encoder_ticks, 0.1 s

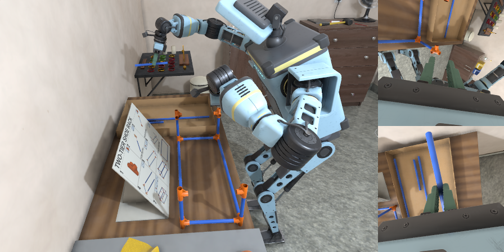R joints 139 39 -101 68 -84 80 -156, 677 -317 311, 34 3 -94, 8 -100 0, 11. L joints 111 67 -63 126 -58 69 -120, 392 163 313, 1 -71 -71, 0 -71 71, 26. Torso joints 393. Base. Camera 503 1045 770, -1 -83 -55, -100 3 -3
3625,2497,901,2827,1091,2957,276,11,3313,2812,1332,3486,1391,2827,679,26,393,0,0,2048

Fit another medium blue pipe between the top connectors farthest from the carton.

3626,2498,901,2828,1091,2957,277,0,3312,2813,1332,3487,1391,2827,678,26,393,-1,13,2048
